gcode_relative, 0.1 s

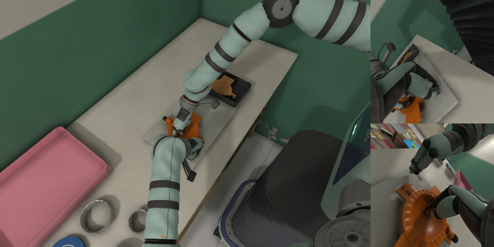R 501 70 29, 6 2 -100, 1 100 2, 0, tips 10 36 104, 17 38 104, 3 42 104. L 409 118 40, -1 0 -100, 4 100 0, 4, tips 13 -28 104, 14 -51 105, 5 -37 57. Base. Camera 251 357 678, 34 -42 -84, -81 -59 -3

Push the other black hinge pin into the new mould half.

T2 G91 G1 X-7.3 Y-9.9 Z-0.2 A0.0 B-3.6 C0.5 S0.0
